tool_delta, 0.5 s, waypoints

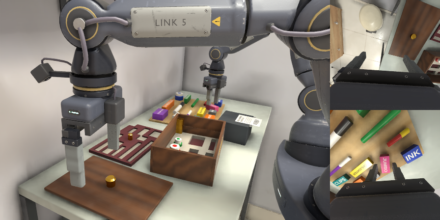R 242 366 1115, 0 100 0, 77 0 64, 42. L -104 239 380, 0 100 0, 26 0 96, 110. Base. Camera 416, 2 35 94, 100 -5 0

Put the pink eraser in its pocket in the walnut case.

R499499518500500500483 B500500500
